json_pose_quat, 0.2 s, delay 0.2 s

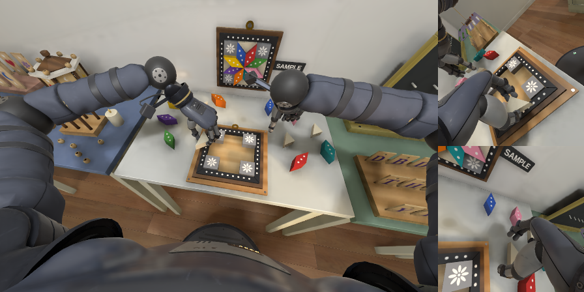R 509 -134 102, 0 1 -100, 84 -54 0, 59, tips 15 10 125, 24 83 126, 7 83 126, -10 40 66, -22 39 59. L 415 102 89, 0 1 -100, 19 98 1, 23, tips 15 -26 124, 24 -63 125, 7 -64 125, -11 -42 56, -22 -42 51. Base. Camera 121 10 492, 56 8 -83, 14 -99 0
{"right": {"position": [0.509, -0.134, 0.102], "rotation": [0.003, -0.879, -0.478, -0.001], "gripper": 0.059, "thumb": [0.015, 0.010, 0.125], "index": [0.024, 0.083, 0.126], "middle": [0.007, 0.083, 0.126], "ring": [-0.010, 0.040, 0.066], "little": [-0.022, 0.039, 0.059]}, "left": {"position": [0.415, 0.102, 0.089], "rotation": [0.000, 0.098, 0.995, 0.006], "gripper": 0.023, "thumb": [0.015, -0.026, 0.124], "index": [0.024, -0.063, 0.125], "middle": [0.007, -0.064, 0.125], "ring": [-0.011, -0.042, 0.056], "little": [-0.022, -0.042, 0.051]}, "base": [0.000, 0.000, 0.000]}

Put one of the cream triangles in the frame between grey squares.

{"right": {"position": [0.525, -0.180, 0.103], "rotation": [0.001, -0.942, -0.336, 0.002], "index": [0.024, 0.084, 0.126], "middle": [0.007, 0.084, 0.126], "little": [-0.021, 0.039, 0.059]}, "left": {"position": [0.425, 0.076, 0.067], "rotation": [-0.002, 0.023, 1.000, 0.004], "gripper": 0.008, "thumb": [0.016, -0.038, 0.121], "index": [0.023, -0.057, 0.124], "middle": [0.006, -0.059, 0.123], "ring": [-0.010, -0.042, 0.056]}}
